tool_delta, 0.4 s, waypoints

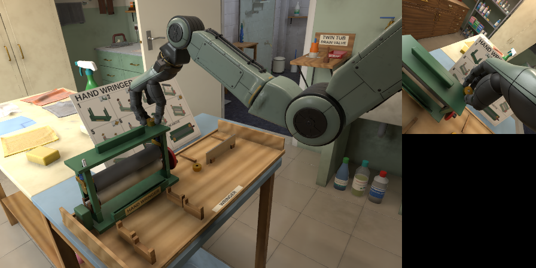R -155 296 700, 0 100 0, -88 0 48, 16, tips 12 38 147, 32 71 149, 8 76 149, -14 50 68. Base. Camera 1282, -2 45 89, 100 4 0

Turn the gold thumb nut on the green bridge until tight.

R497500499500500507485t517529489i496486495m499484493r500502499 B500500500
